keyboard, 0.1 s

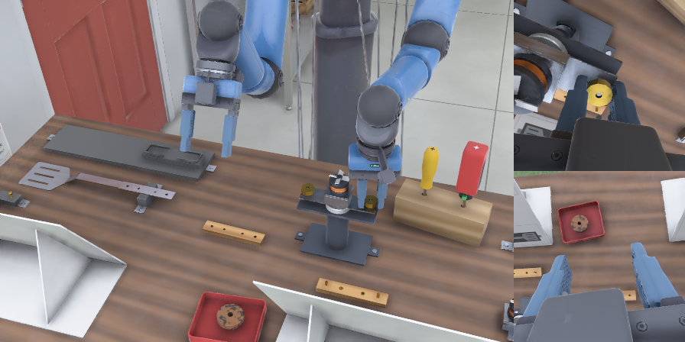R -126 689 905, -16 82 -54, -97 -3 25, 66. L 182 861 937, 0 100 0, 100 0 -10, 26. Base. Camera 1009, -3 64 77, 100 5 0

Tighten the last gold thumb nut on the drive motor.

L> z15
